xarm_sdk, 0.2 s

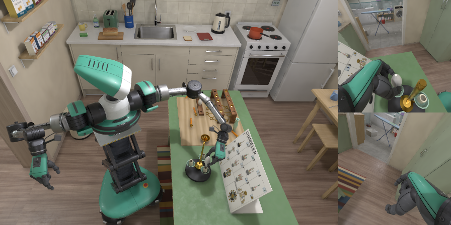R 329 -397 379, 12 22 -97, 87 -49 -1, 42, tips 15 8 124, 15 86 125, 6 44 75, -10 40 66, -21 39 59. L 495 370 187, -23 -46 -86, -93 36 5, 17, tips 15 -24 124, 15 -68 125, 7 -45 63, -11 -43 56, -22 -42 51. Base. Camera 1015 -261 1278, -62 40 -68, 52 86 4
right.set_servo_cartesian([328.6, -396.8, 379.1, -179.5, -14.4, 60.2])
right.set_gripper_position(372)
right.move_thumb(15.0, 7.7, 124.3)
right.move_index(15.0, 85.7, 125.3)
right.move_middle(6.4, 43.6, 74.5)
right.move_ring(-9.8, 40.1, 65.9)
right.move_little(-21.4, 39.0, 59.4)
left.set_servo_cartesian([495.3, 369.6, 186.6, 176.5, -30.8, -109.4])
left.set_gripper_position(154)
left.move_thumb(14.8, -24.2, 124.3)
left.move_index(14.6, -67.8, 125.0)
left.move_middle(6.7, -45.3, 62.8)
left.move_ring(-10.5, -43.3, 55.6)
left.move_little(-22.1, -41.8, 51.1)
base.move(0.0, 0.0, 0.0)

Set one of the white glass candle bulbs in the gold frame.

right.set_servo_cartesian([328.4, -396.7, 379.1, -179.5, -14.4, 60.2])
right.set_gripper_position(374)
right.move_thumb(15.4, 7.8, 124.8)
right.move_middle(6.5, 43.6, 74.6)
right.move_ring(-9.8, 40.2, 66.1)
right.move_little(-21.2, 39.0, 59.4)
left.set_servo_cartesian([494.4, 369.9, 186.2, 176.5, -30.8, -109.3])
left.set_gripper_position(21)
left.move_thumb(16.1, -41.9, 120.2)
left.move_index(17.1, -51.5, 120.2)
left.move_middle(6.8, -44.6, 62.7)
left.move_ring(-10.7, -43.6, 55.3)
left.move_little(-21.7, -41.7, 51.0)
